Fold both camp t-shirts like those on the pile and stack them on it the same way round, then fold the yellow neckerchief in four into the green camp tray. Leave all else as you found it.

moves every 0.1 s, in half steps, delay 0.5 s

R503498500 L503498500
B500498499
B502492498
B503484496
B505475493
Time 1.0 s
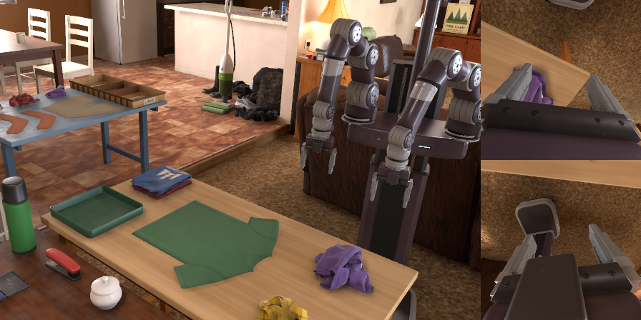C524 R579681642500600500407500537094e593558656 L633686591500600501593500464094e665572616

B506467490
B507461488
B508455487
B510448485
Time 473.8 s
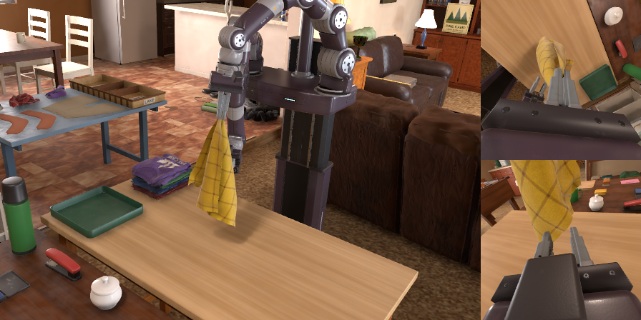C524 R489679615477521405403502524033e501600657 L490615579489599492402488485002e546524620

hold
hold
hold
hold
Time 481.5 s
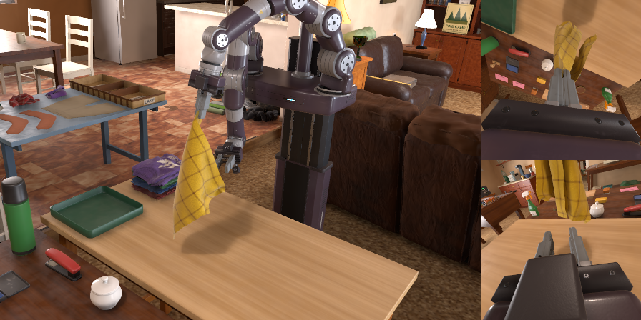C524 R490676619477511403403506523030e500604659 L474615578481598488591513460002e539530619

R504498505 L494496502508466507500
R502498503499500498500 L494496502506464505500
R501498504 L494498502506464505500
R501498504 L494498502508464507500
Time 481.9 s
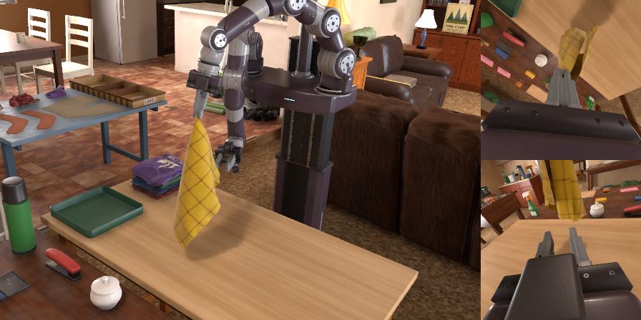C524 R490675620477510403403506523030e500604660 L473615578481597488598518487002e538531619

R502498503498502501500 L494498502505468506500
L498498501502480503500
L501498502
hold
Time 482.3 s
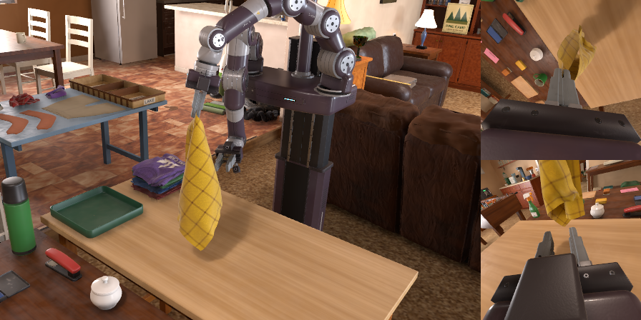C524 R490675620477510403403507523030e500604660 L471615579480597488596522515002e537531619

hold
hold
hold
hold
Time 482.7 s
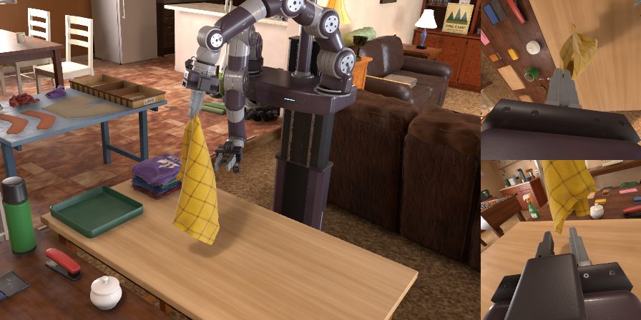C524 R490675621476509403403507524030e501604660 L469615578479597487590524537002e536532619

hold
hold
hold
hold
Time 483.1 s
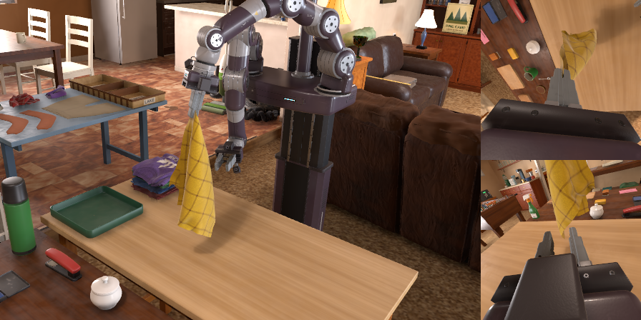C524 R490675621476509403403507524030e501604660 L469615578479597487590524537002e536532619

hold
hold
hold
hold
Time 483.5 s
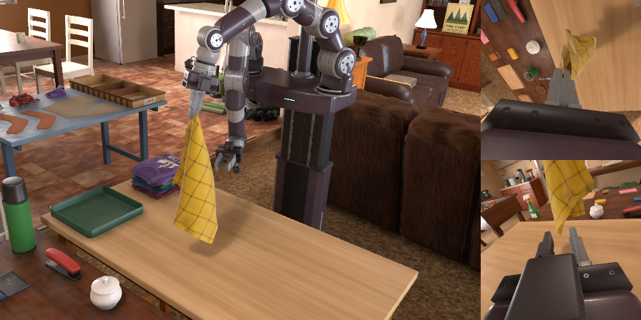C524 R490675621476509403403507524030e501604660 L469615578479597487590524537002e536532619

hold
hold
hold
hold
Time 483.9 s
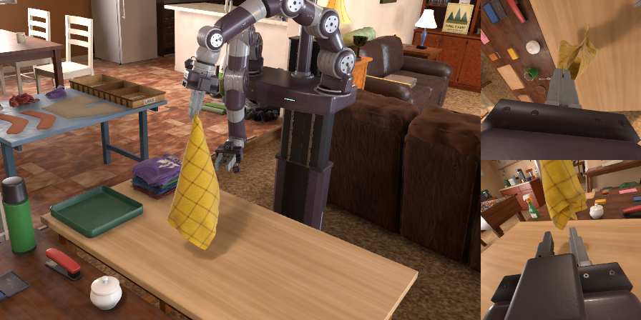C524 R490675621476509403403507524030e501604660 L469615578479597487590524537002e536532619

hold
hold
hold
hold
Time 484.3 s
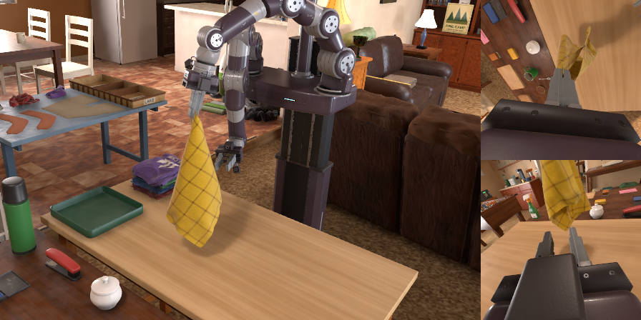C524 R490675621476509403403507524030e501604660 L469615578479597487590524537002e536532619

hold
hold
hold
hold
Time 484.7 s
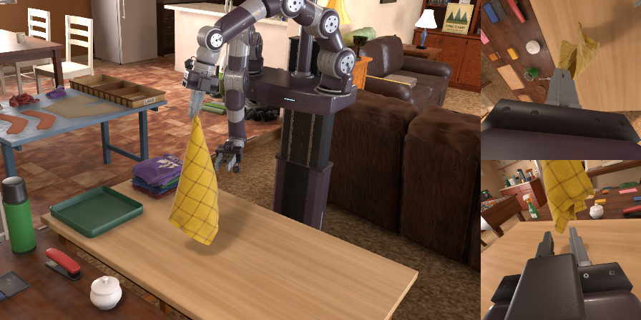C524 R490675621476509403403507524030e501604660 L469615578479597487590524537002e536532619

hold
hold
hold
hold
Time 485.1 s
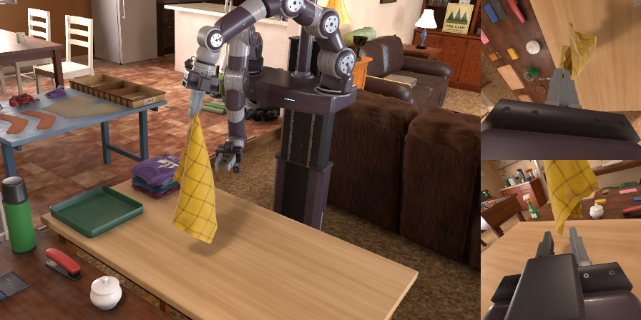C524 R490675621476509403403507524030e501604660 L469615578479597487590524537002e536532619

hold
hold
hold
hold
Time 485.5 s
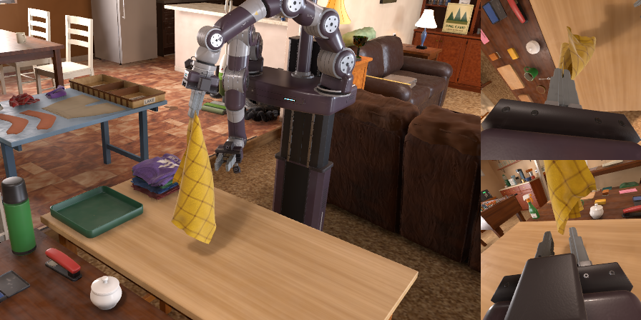C524 R490675621476509403403507524030e501604660 L469615578479597487590524537002e536532619

hold
hold
hold
hold
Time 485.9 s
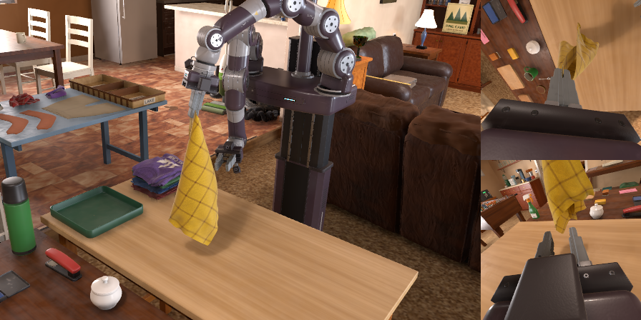C524 R490675621476509403403507524030e501604660 L469615578479597487590524537002e536532619

hold
hold
hold
hold
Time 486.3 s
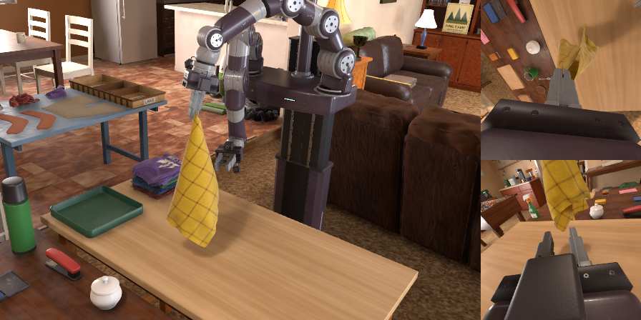C524 R490675621476509403403507524030e501604660 L469615578479597487590524537002e536532619

hold
hold
hold
hold
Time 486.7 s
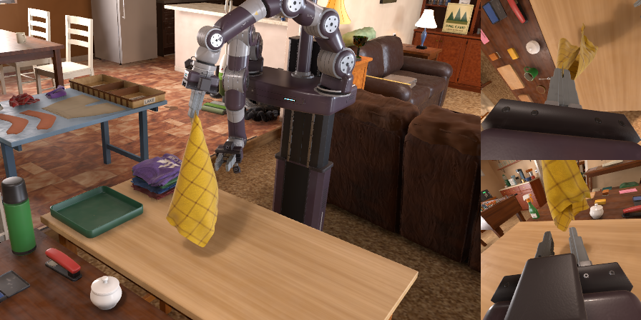C524 R490675621476509403403507524030e501604660 L469615578479597487590524537002e536532619

hold
hold
hold
hold
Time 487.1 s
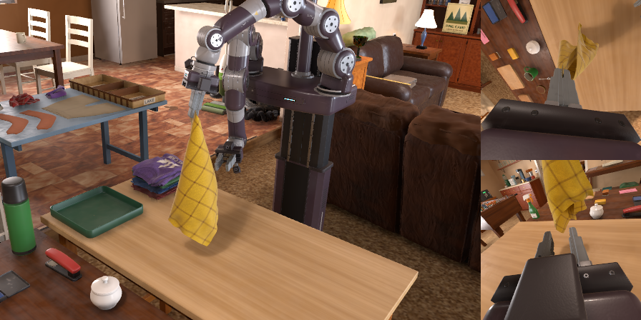C524 R490675621476509403403507524030e501604660 L469615578479597487590524537002e536532619

hold
hold
hold
hold
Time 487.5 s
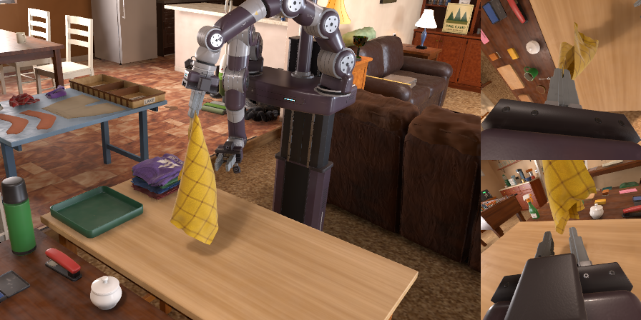C524 R490675621476509403403507524030e501604660 L469615578479597487590524537002e536532619

hold
hold
hold
hold
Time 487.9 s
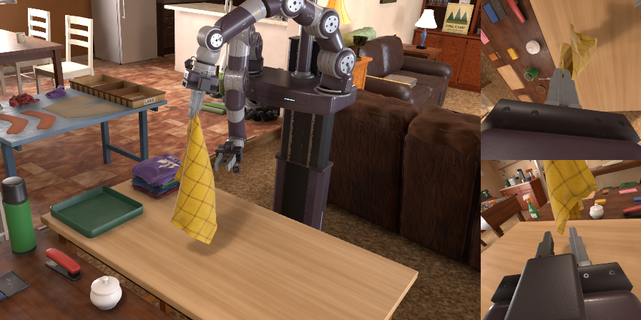C524 R490675621476509403403507524030e501604660 L469615578479597487590524537002e536532619

hold
hold
hold
hold
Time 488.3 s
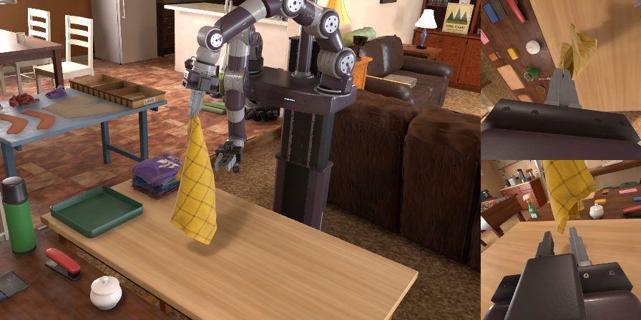C524 R490675621476509403403507524030e501604660 L469615578479597487590524537002e536532619

hold
hold
hold
hold
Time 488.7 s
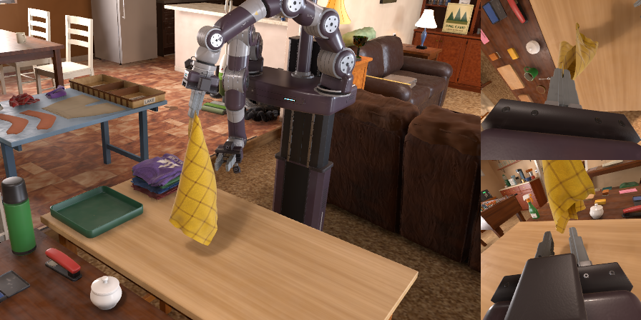C524 R490675621476509403403507524030e501604660 L469615578479597487590524537002e536532619

hold
hold
hold
hold
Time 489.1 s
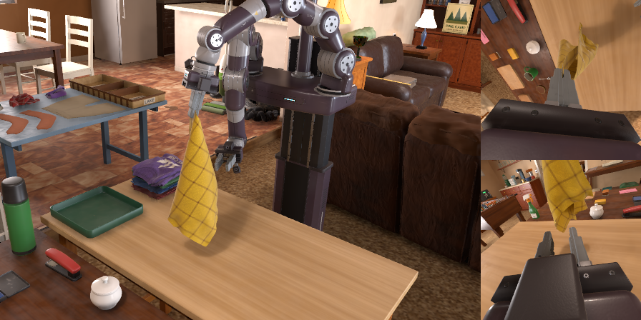C524 R490675621476509403403507524030e501604660 L469615578479597487590524537002e536532619

hold
hold
hold
hold
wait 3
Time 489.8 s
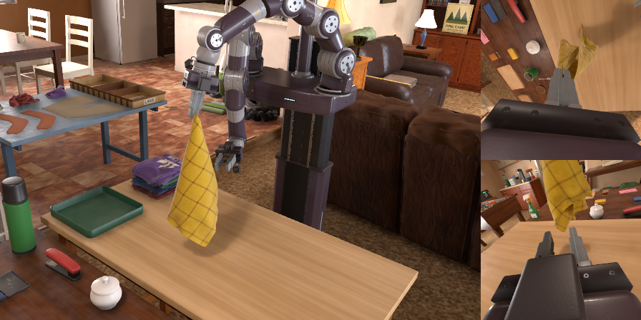C524 R490675621476509403403507524030e501604660 L469615578479597487590524537002e536532619

hold
hold
hold
hold
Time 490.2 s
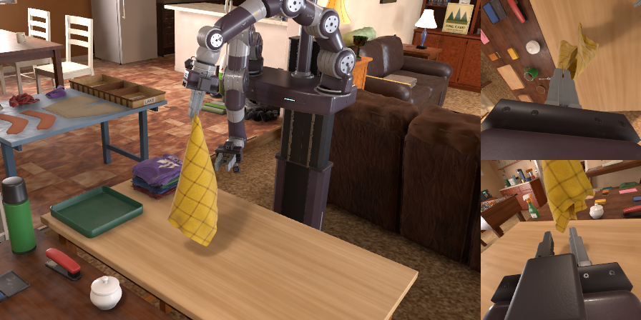C524 R490675621476509403403507524030e501604660 L469615578479597487590524537002e536532619

hold
hold
hold
hold
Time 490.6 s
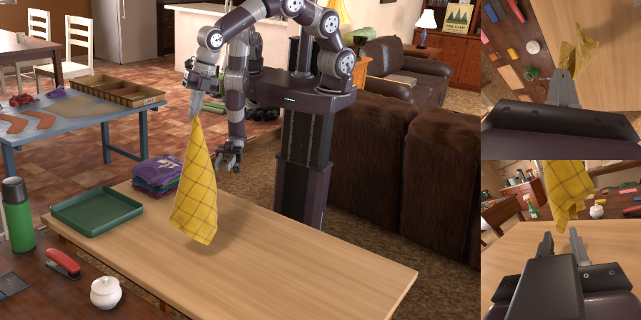C524 R490675621476509403403507524030e501604660 L469615578479597487590524537002e536532619

hold
hold
hold
hold
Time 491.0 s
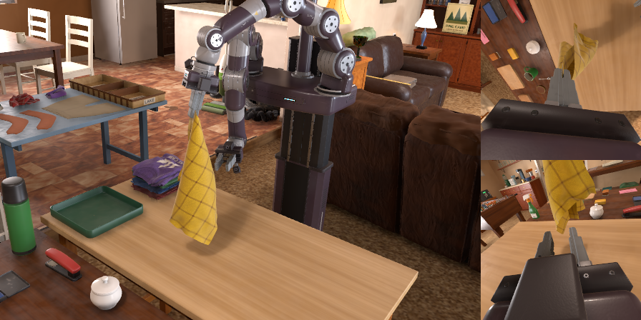C524 R490675621476509403403507524030e501604660 L469615578479597487590524537002e536532619

hold
hold
hold
hold
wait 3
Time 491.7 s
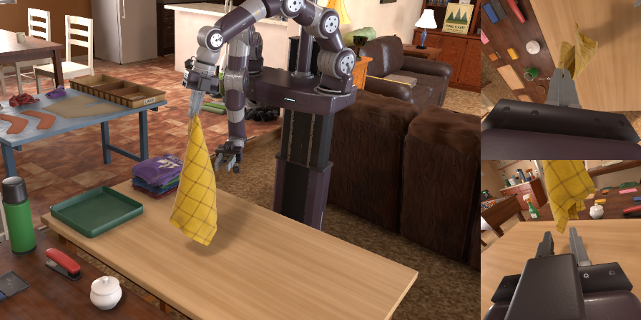C524 R490675621476509403403507524030e501604660 L469615578479597487590524537002e536532619

hold
hold
hold
hold
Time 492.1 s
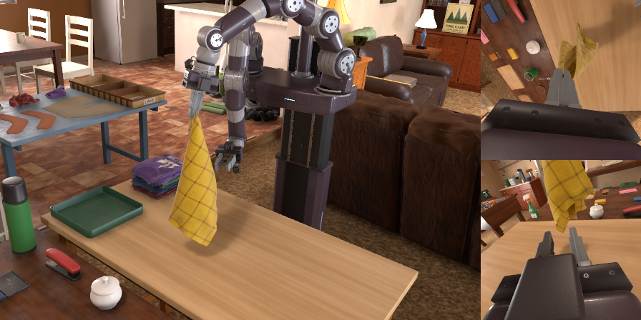C524 R490675621476509403403507524030e501604660 L469615578479597487590524537002e536532619

L503498500500502500500
L503498500498504501500
L503498500498506501500
L504498502498506501500
L504498502498506501500
L501498502496506501500
L501496502496508501500
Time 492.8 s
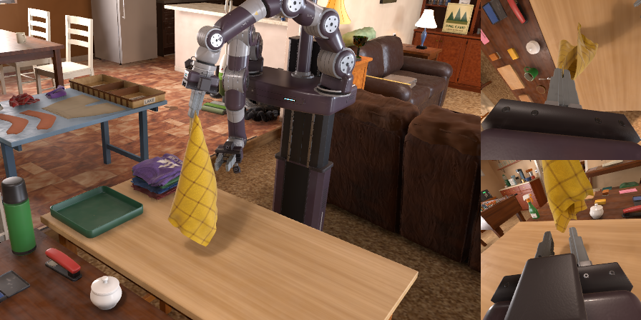C524 R490675621476509403403507524030e501604660 L469615578479597487590524536002e536532619

L504496502498508501500
L504498502498508501500
L503498500496510501500
L503498500494512502500
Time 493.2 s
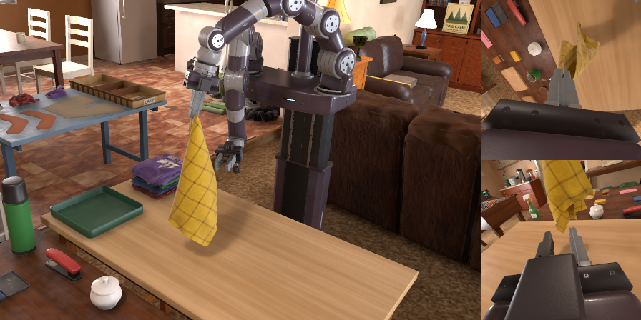C524 R490675621476509403403507524030e501604660 L470615578478597487591525532002e537531619

L504498502494514502500
L506498501493516500500
R502498503 L506496501493516500500
L503496500493516500500
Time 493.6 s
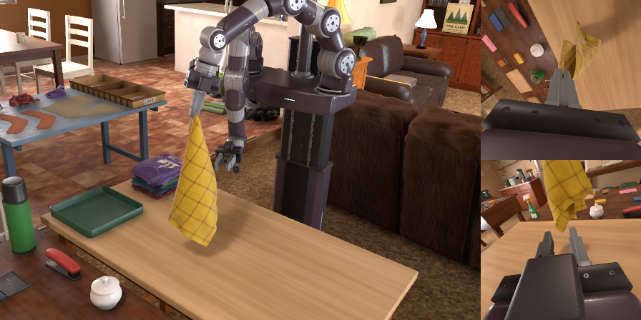C524 R490675621476509403403507524030e501604660 L470615578477596486593526525002e538531619

R501498502 L503498500493518500500
L506498501491518502500
L504498499491518502500
L506498501491520502500
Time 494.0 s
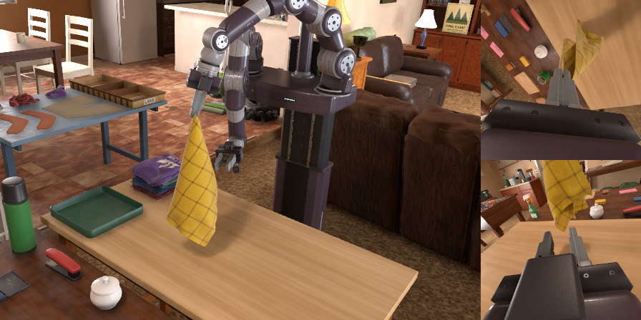C524 R490675621476509403403507524030e501604660 L470615578474595484595528514002e539530620

L506496501490520500500
L503496500490520500500
L504498502490522500500
L504498499488522501500
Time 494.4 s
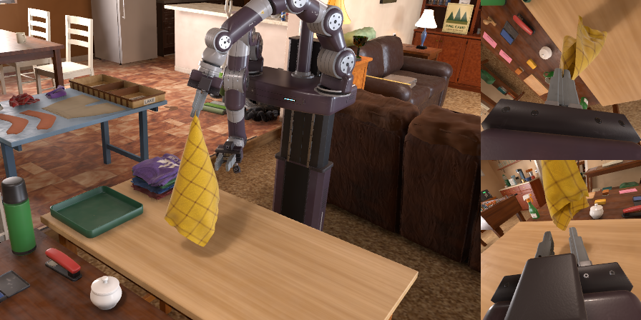C524 R490675621476509403403507524030e501604660 L471614578471594482596529500002e540529621

L504496499487522500500
L506496501487524500500
L506498501486524501500
L506498501486524501500
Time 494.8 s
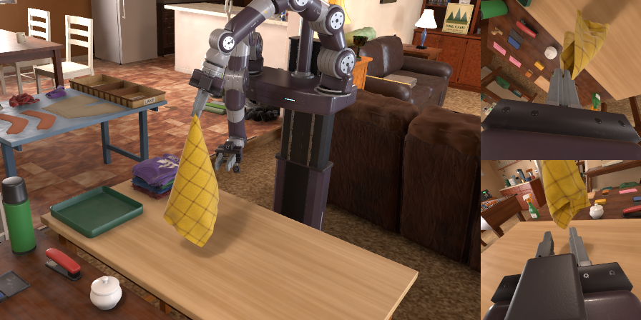C524 R490675621476509403403507524030e501604660 L471614577468593480594529483002e542528621

L506496501487524500500
L506498501486524498500
L504498499484524499500
L504496499484524499500
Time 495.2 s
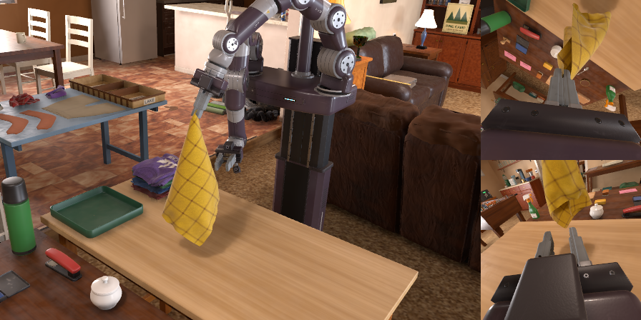C524 R490675621476509403403507524030e501604660 L472614577464591478590526464002e543526622

L506498501483524498500
L506498501482524499500
L504496499482524499500
L506496498483524498500
